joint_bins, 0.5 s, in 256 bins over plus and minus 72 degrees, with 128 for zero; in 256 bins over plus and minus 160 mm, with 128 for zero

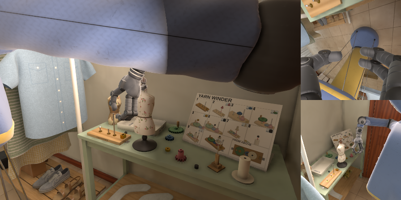R joints 73 56 -68 131 -83 19 -101, 505 -163 248, -26 40 -88, -11 -92 -38, 38, tips 0 -31 158, 15 29 160, -15 29 160. Torso joints 769. Base. Camera 130 -736 469, 69 69 -24, 70 -71 -1

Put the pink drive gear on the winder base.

153 124 87 131 127 80 129 64 128 128 128 128 128 128 128 128 128 129 128 128 128
